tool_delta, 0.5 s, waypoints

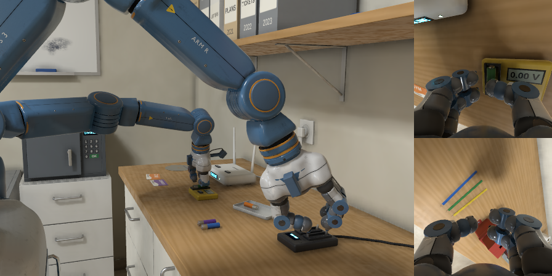R 172 218 605, 47 88 6, 86 -44 -27, 14, tips 0 -19 108, 15 17 110, -15 18 110. L -22 340 1330, -2 94 34, 34 33 -88, 8, tips 0 15 106, 15 -16 110, -15 -16 110. Camera 387, 0 15 99, 100 -1 0

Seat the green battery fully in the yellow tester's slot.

R500500500500500500501t500500500i500500501m500500500 L499496478500500500503t500503503i500500500m500500500
